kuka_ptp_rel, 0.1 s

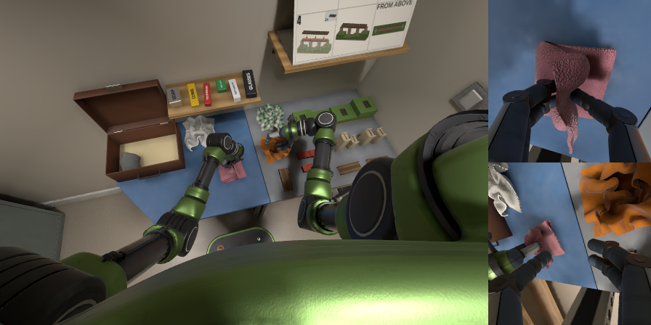R joints 28 4 90 70 -104 90, 489 -248 156, 13 48 -87, -23 -84 -50, 47, tips 0 -33 146, 12 32 147, -12 32 147. L joints -31 13 75 25 -69 120, 488 -48 56, 2 17 -99, 9 -98 -16, 4, tips 0 8 141, 12 -12 145, -12 -14 145. Torso joints 756. Base. Camera 92 -16 939, 40 -10 -91, -24 -97 0

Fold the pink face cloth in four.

L: PTP_REL {A1 0.54, A2 -0.36, A3 -0.41, A4 1.72, A5 1.11, A6 -1.48}
L: GRIP(0.0)
